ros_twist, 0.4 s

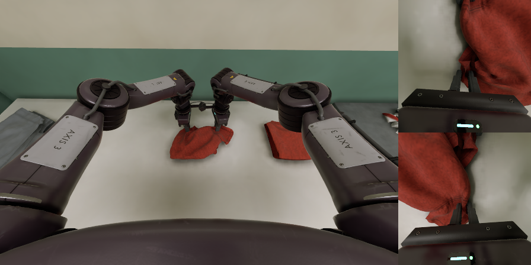R 601 -92 16, -5 4 -100, 98 19 -4, 13. L 598 59 16, -5 -8 -100, -100 6 5, 15. Base. Head 0 54. Camera 128 0 637, 58 0 -81, 0 -100 0

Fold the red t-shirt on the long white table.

right_twist: {linear: {x: 0.000, y: 0.000, z: 0.000}, angular: {x: 0.00, y: 0.02, z: 0.01}}
right_gripper: {position: 0.006}
left_twist: {linear: {x: 0.001, y: 0.002, z: 0.001}, angular: {x: -0.01, y: 0.01, z: 0.02}}
left_gripper: {position: 0.007}
cmd_vel: {linear: {x: 0.000, y: 0.000}, angular: {z: 0.000}}
head: {pan: 0.00, tilt: 0.00}
